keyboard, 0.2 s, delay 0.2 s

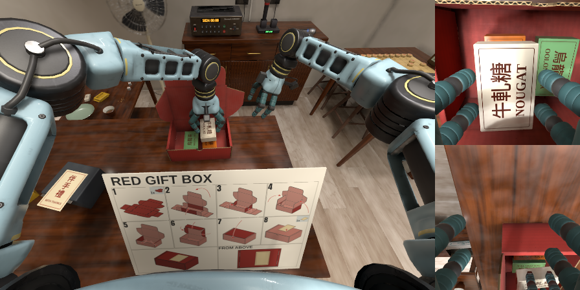R 146 409 490, -31 95 -2, 6 0 -100, 74, tips 18 -45 131, 19 45 131, -19 45 131, -19 -45 131. L -37 440 418, 0 100 0, -100 0 -7, 55, tips 19 35 130, 19 -36 131, -19 -36 131, -19 35 131. Base. Head 0 53. Camera 543, 0 80 60, 100 0 0

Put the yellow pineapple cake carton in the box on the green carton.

R> a1 L> a56 s20 q5 z38 thumb 0 -1 0 index 0 1 0
